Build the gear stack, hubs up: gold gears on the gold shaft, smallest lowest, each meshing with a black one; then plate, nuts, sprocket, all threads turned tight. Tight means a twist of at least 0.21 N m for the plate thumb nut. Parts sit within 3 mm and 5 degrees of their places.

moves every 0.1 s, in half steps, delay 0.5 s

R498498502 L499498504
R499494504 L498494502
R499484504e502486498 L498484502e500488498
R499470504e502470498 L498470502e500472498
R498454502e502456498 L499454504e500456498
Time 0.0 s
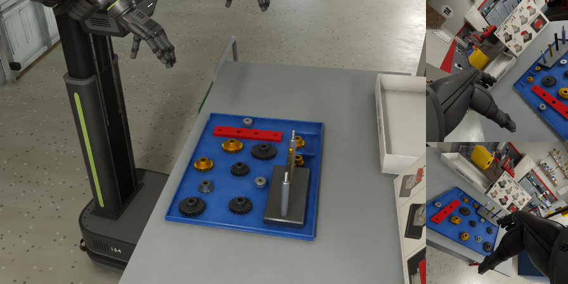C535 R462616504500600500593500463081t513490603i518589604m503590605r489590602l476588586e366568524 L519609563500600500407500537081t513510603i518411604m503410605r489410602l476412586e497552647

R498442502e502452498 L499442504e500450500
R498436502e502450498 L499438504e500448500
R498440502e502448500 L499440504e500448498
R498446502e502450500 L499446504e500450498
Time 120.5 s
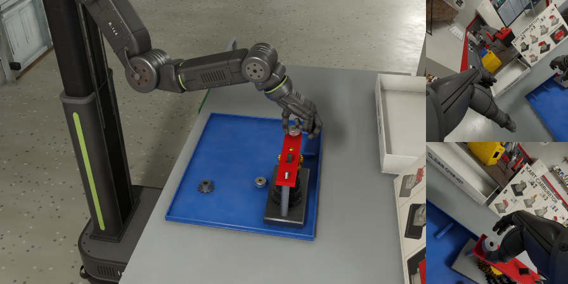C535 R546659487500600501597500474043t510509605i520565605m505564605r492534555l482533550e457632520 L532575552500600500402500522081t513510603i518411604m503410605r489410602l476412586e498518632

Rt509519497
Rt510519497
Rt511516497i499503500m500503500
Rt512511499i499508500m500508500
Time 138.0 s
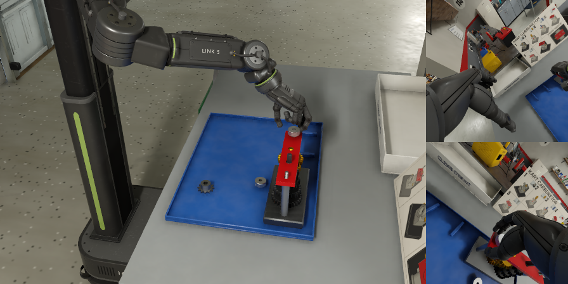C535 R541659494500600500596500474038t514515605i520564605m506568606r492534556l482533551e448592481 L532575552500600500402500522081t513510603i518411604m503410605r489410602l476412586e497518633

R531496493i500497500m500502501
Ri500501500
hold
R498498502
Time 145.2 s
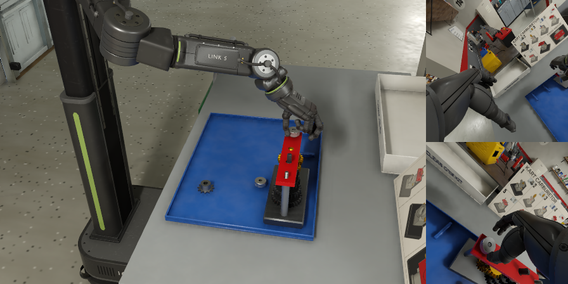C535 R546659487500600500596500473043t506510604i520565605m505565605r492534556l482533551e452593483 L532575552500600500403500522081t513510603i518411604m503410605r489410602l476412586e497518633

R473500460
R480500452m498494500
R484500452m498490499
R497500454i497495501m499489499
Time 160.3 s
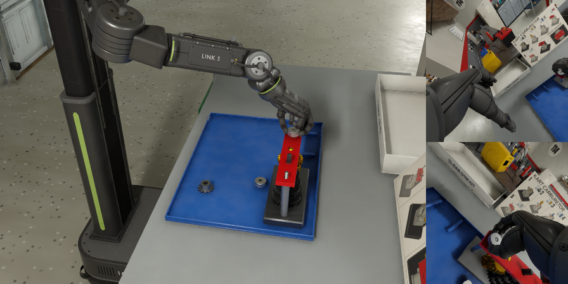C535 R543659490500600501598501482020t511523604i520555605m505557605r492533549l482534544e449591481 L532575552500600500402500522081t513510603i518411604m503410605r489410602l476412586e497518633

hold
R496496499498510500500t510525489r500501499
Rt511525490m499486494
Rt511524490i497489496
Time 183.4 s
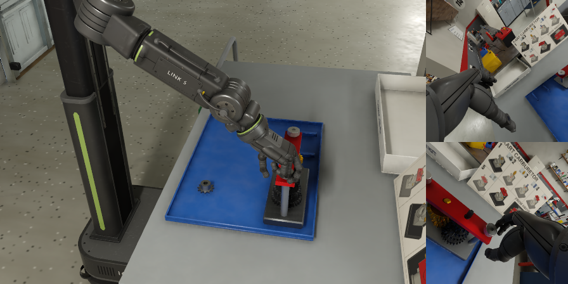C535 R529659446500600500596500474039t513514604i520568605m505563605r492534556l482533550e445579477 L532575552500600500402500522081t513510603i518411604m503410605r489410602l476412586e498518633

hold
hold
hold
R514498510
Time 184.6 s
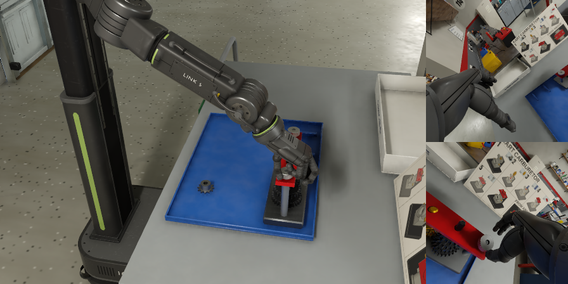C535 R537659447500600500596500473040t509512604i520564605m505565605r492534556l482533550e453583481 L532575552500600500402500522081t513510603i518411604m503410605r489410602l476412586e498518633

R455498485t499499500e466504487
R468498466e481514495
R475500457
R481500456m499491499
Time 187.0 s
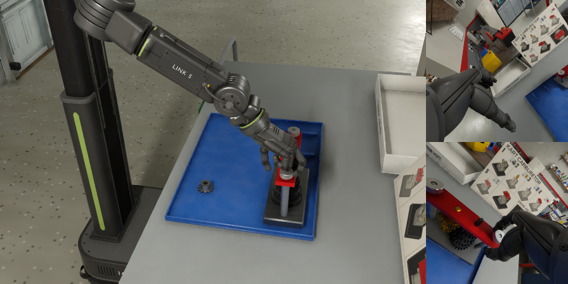C535 R530659452501600500597499474042t513515604i520567605m506572606r492534556l482533550e445577477 L532575552500600500402500522081t513510603i518411604m503410605r489410602l476412586e497518633

R545498517i500501500
R534498533i500502501
R519496544
R508496551e506476499
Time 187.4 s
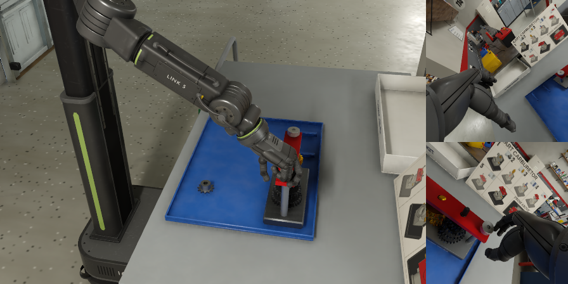C535 R530659444500600501596500474036t513514604i520564605m505562605r492534556l482533550e446581477 L532575552500600500403500522081t513510603i518411604m503410605r489410602l476412586e497518633

R500496555t507504501
R481496547t510507501
R457496535t507508500
R449498510t501502500
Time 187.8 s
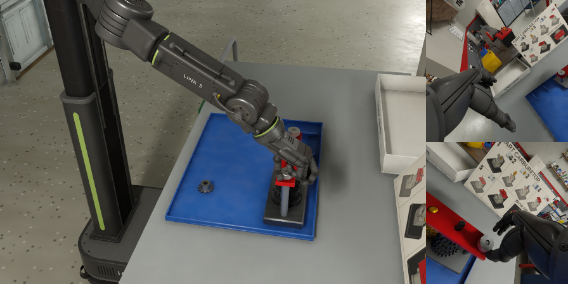C535 R537659447500600500596500474040t508512604i520565605m505564605r492534556l482533550e453583481 L532575552500600500402500522081t513510603i518411604m503410605r489410602l476412586e498518633

R455498485
R468498466t498499500
R475498457
R481500456t499499500m499492499
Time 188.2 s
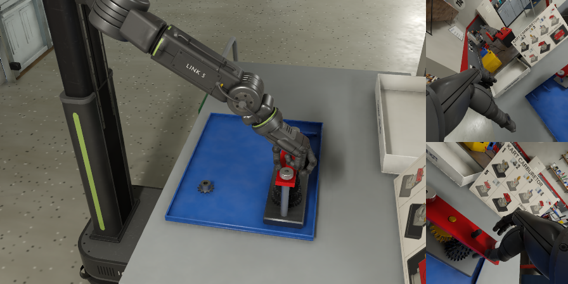C535 R536659455500600500596500474038t514514605i520565606m505564605r492534556l482533550e452578480 L532575552500600500402500522081t513510603i518411604m503410605r489410602l476412586e497518633

R485500458i499495499m499491499
R507498467i498491499
R529498479i499491499m500500501
R531498493i500498500m500502500
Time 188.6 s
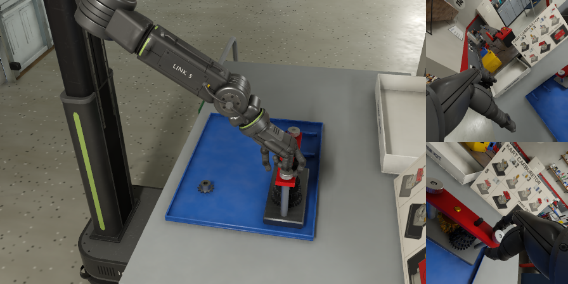C535 R530659452501600500597499474042t513515605i520567606m506572606r492534556l482533550e446577477 L532575552500600500402500522081t513510603i518411604m503410605r489410602l476412586e497518633

R518498501i500501500
hold
hold
hold
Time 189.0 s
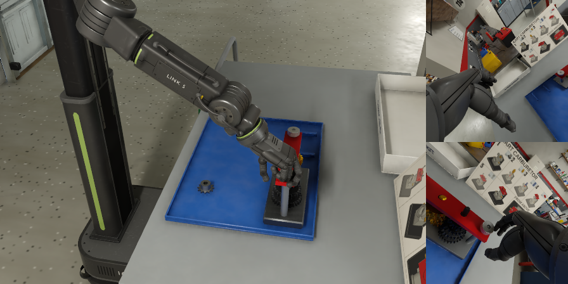C535 R530659444500600501596500474037t513514605i520564605m505563605r492534556l482533550e446580477 L532575552500600500403500522081t513510603i518411604m503410605r489410602l476412586e497518633

hold
hold
R514498512
R526496522
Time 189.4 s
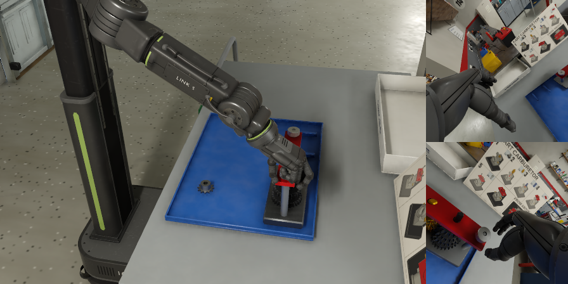C535 R533659444500600500596500474038t513514605i520564605m505565605r492534556l482533550e451583480 L532575552500600500402500522081t513510603i518411604m503410605r489410602l476412586e498518633

R528496536
R519496544498500500500
R510498551
R502496554t507504500
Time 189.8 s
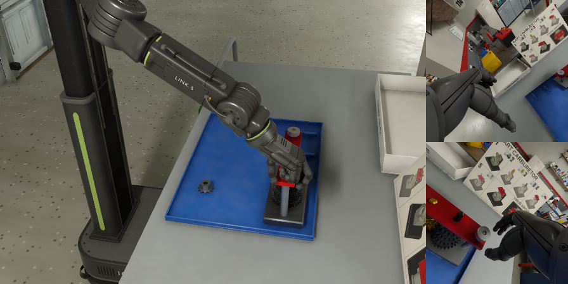C535 R533659444500600500596500474038t513514605i520564605m505565605r492534556l482533550e451583480 L532575552500600500402500522081t513510603i518411604m503410605r489410602l476412586e497518633

R481496549t510508500
R457496535t507508499
R449498508t501502500
R455498485t498499500
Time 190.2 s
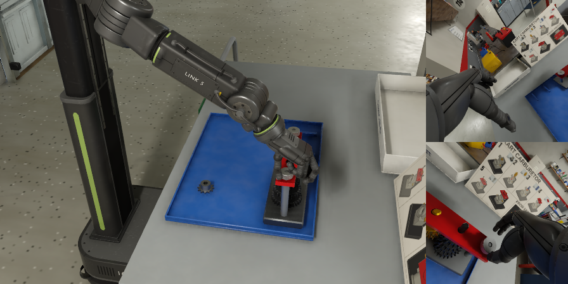C535 R537659448500600500596500474043t505509604i520564605m505565605r492534556l482533550e453582481 L532575552500600500403500522081t513510603i518411604m503410605r489410602l476412586e497518633

R467498469
R475498459
R481500456m499491499
R487500455i499496500m499490499
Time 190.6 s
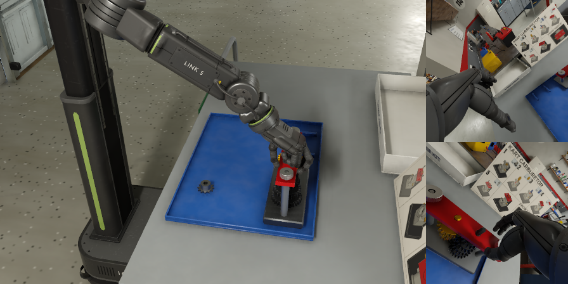C535 R534659456500600499596500474037t515515604i520564605m505565605r492534556l482533550e450577479 L533575553500600500402500522081t513510603i518411604m503410605r489410602l476412586e498518633

R506500463i498492500m500493499
R529498477i498491500m500499500
R544498499i499498500m500502500
R545498517i500501500
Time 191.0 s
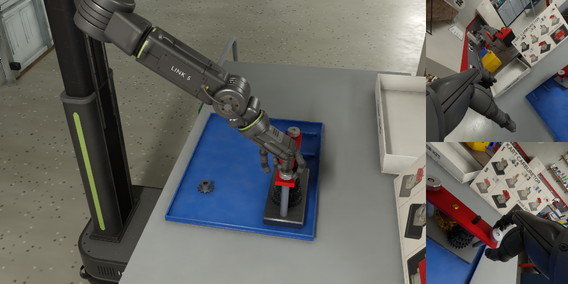C535 R530659451500600500597500474043t513514604i522570605m505570606r492534556l482533550e445578477 L532575552500600500402500522081t513510603i518411604m503410605r489410602l476412586e497518633

R534498535
R519496546
R508496551
R502496554t508503501
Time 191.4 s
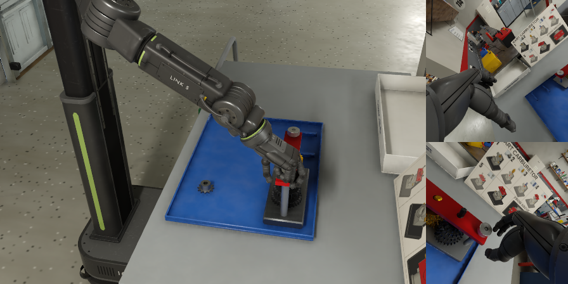C535 R532659444500600500596500474036t513514604i519563605m505562605r492534556l482533550e448582478 L531575552500600500403500522081t513510603i518411604m503410605r489410602l476412586e497518632

R479494550t513505501
R459494537t512508501
R451496512t503503500
R457498486t499500500
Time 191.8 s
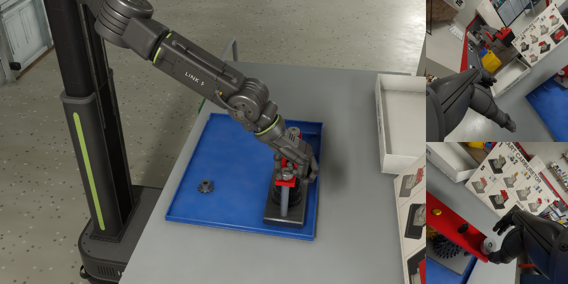C535 R537660448500600499596500474041t503511603i520564605m505564605r492534556l482533550e453583481 L532575552500600500403500522081t513510603i518411604m503410605r489410602l476412586e497518633

R468498466
R475500455t498499500m500498500
R479500455
R485500456m499491499
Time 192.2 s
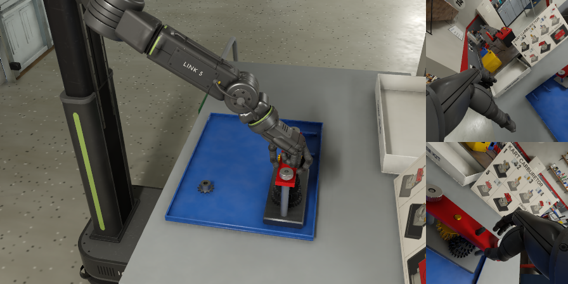C535 R534659456500600499597500474037t515515604i520565605m505564605r492534556l482533550e450578478 L533575553500600500402500522081t513510603i518411604m503410605r489410602l476412586e498518633

R507498465i497492500
R529498477i498491500m500499500
R531498493i500497500m500501500
R518498501i500501500m500502500
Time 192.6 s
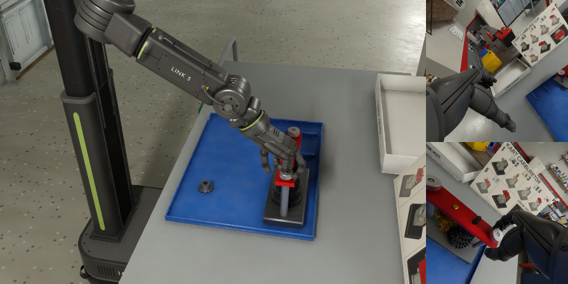C535 R530659451500600500597500475043t513515604i522569605m506570606r492534556l482533550e445578477 L532575552500600500402500522081t513510603i518411604m503410605r489410602l476412586e497518633

hold
Ri500501500
hold
hold
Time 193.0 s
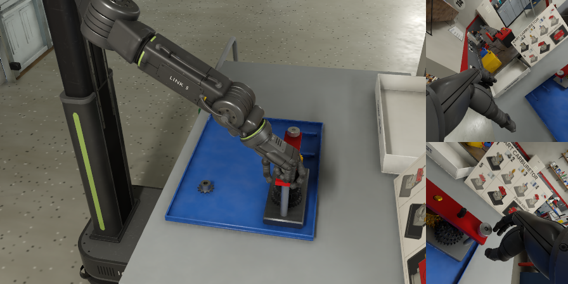C535 R531659444500600500597500474036t513514604i519563605m505563605r492534556l482533550e448582478 L531575552500600500403500522081t513510603i518411604m503410605r489410602l476412586e497518633

hold
R500498514500490500500
R499498522500482500500
R498496529500476500500
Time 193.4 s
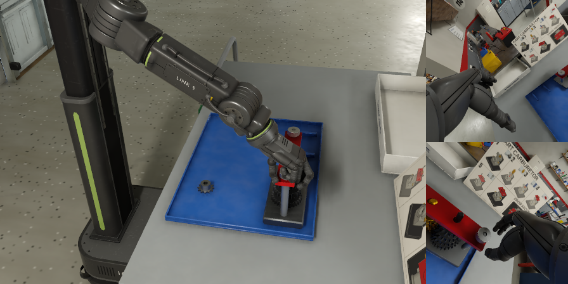C535 R533659444500600500596500474038t513514604i519564605m505565605r492534556l482533550e450583480 L532575552500600500402500522081t513510603i518411604m503410605r489410602l476412586e497518633

R496496529500474500500
R496496529500474500500
R498498527500476500500
R499496520502484500500
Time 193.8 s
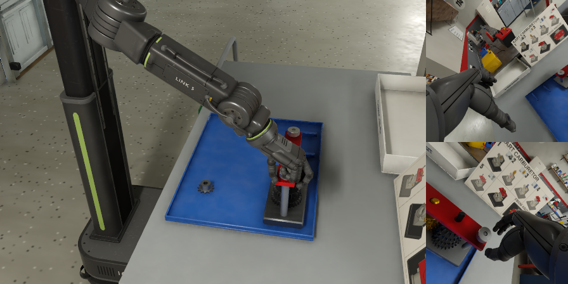C535 R533659445500600500597500477038t513514604i520564605m505565605r492534556l482533550e450584480 L532575552500600500402500522081t513510603i518411604m503410605r489410602l476412586e497518633

hold
hold
hold
R496498503
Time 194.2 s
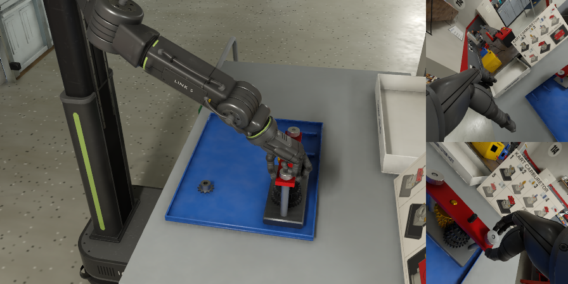C535 R533659449500600500600500493038t513514604i520564605m505565605r492534556l482533550e449585479 L532575552500600500402500522081t513510603i518411604m503410605r489410602l476412586e497518633

Rt500503500i500497500m500498500
Rt500508500i500491500m500492500
Rt500512500i500489500m500488500
Rt500504500i500498500m500499500
Rt501512497i499495498m500496498r500500498l500500499
Rt502523491i499490496m500490495l500500498
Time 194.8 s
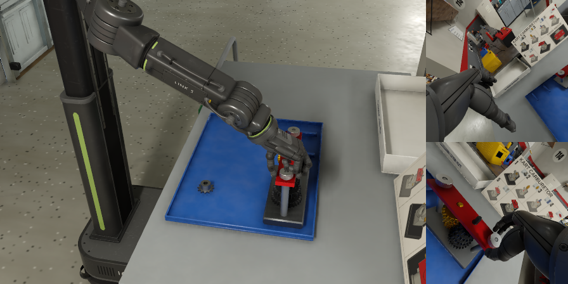C535 R533659451500600501600500498038t513514604i520564605m505565605r492534556l482533550e449586479 L532575552500600500402500522081t513510603i518411604m503410605r489410602l476412586e497518633

Rt503529487i498485495m499486494r500500497l501500498
Rt503527488l501500498
Rt503528488i498484495m499485494r500500498l501501498
Rr500500498l500500498
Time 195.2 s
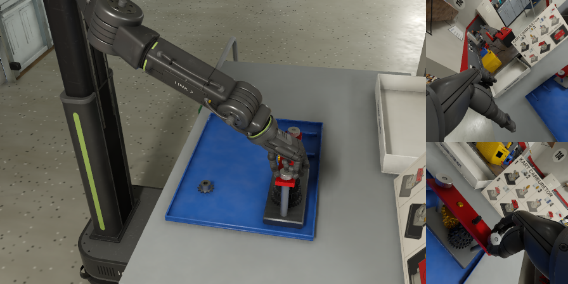C535 R533659451500600501600500498023t513522605i520557606m505558606r492534556l482533550e449586479 L532575552500600500402500522081t513510603i518411604m503410605r489410602l476412586e497518633

Rr500500498l500500498
Rm500486495r500500498l500500498
hold
Rt503526489i498486496m501487496r500500498l500501498
R498496502498510500500t503525490i498487496m501488496
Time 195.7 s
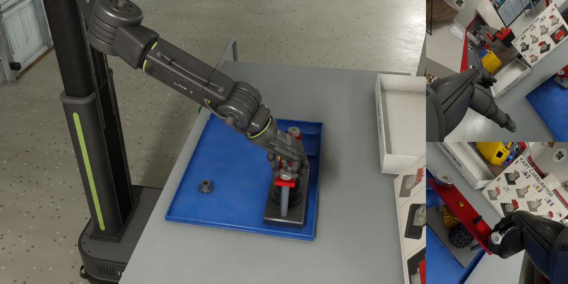C535 R533660451500600501600500498020t513524604i520556605m504557604r492534552l483533547e449586479 L532575552500600500402500522081t513510603i518411604m503410605r489410602l476412586e497518633

R498496500498530500500t502524490r499501498
R498498500498546500500t502523491i498488496m499489495l500501499
R496498501498554498500e512458496
R496496499500554498500t504522492i497489497m499489496r500501499
R495496497500552498500t506522492i497490497e512472502
R495496495500546500500r500501500
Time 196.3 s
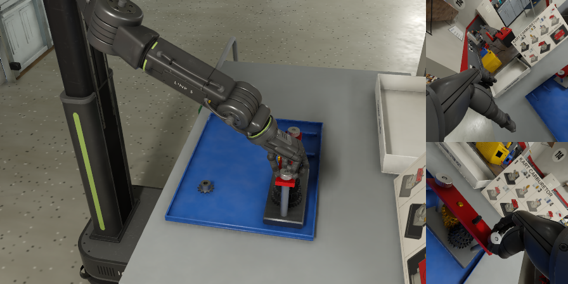C535 R533660450500600500600500496020t513524604i521555605m505557605r492533549l482534544e449585479 L532575552500600500402500522081t513510603i518411604m503410605r489410602l476412586e497518633

R495496495498540500500
R495496495498528500500t508521492m500490496r500501500
R495496495498516500500
hold
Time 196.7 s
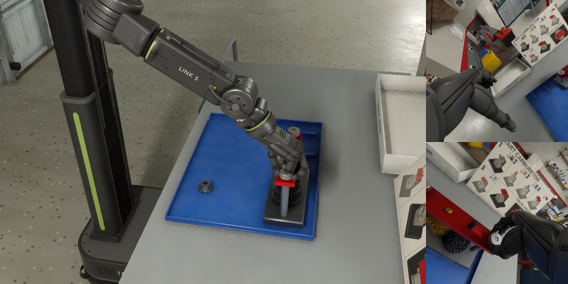C535 R533660451500600500594500467020t510524604i521555605m505557605r491535547l482535543e449579478 L532575553500600500402500522081t513510603i518411604m503410605r489410602l476412586e497518633

Rt509522492
Rt508524491i498488496
hold
R496498501500502500500t503513497i498493498m500496499
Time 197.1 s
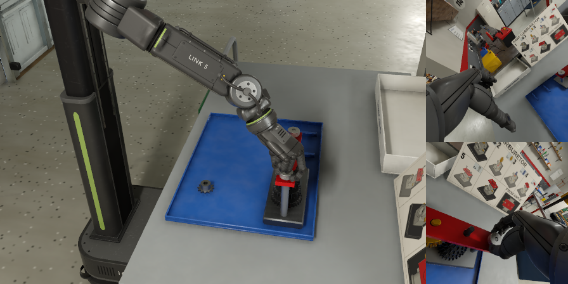C535 R534659451500600500584499445020t510523604i521555605m505557605r492535547l482535543e451577479 L532575552500600500402500522081t513510603i518411604m503410605r489410602l476412586e497518632

Rt499500500i499500500m500501500
Rt499499500i499501500m500502500
Rt499499500i500501500m500503500
R496498503t500499500i500502500m500503500
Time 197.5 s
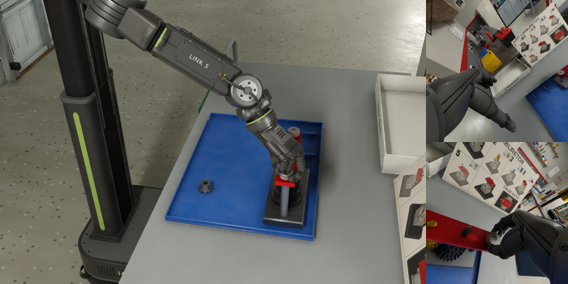C535 R533659450501600499582499443020t513523604i521556605m505555604r492536547l482535543e451577479 L532575552500600500403500522081t513510603i518411604m503410605r489410602l476412586e497518632

Rt500498500i500502500m500503501
Rt500493500i500507500m500507501r500500501l500499503
Rm500505501r500498505
Ri499504500m500504500r500499504l500499505
Rt501499500l500499503
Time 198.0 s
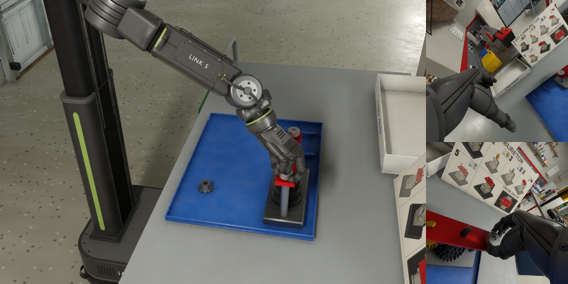C535 R533659449501600500582499442025t512520604i521558606m505557604r492536547l482535543e450577479 L532575552500600500402500522081t513510603i518411604m503410605r489410602l476412586e497518633

Rr500500502l500500502
Rl500500501
R497498505500494500500r500500502l500500501
R497498505500482500500r500500502
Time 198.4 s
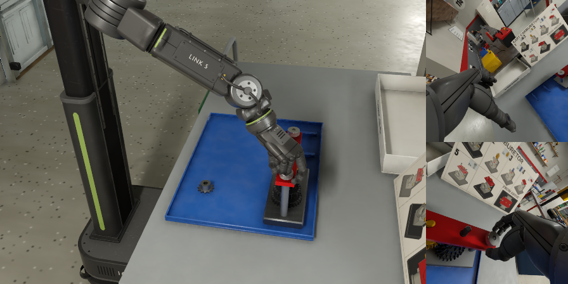C535 R533659449500600500582499442037t512514604i521564606m505564605r492535550l482534545e451577479 L532575552500600500402500522081t513510603i518411604m503410605r489410602l476412586e497518633

R497498507500466500500l501500501
R497498507500450500500
R499496506500442500500r500500501
R499496504498440500500l500499501
R499496504500446498500r500499501
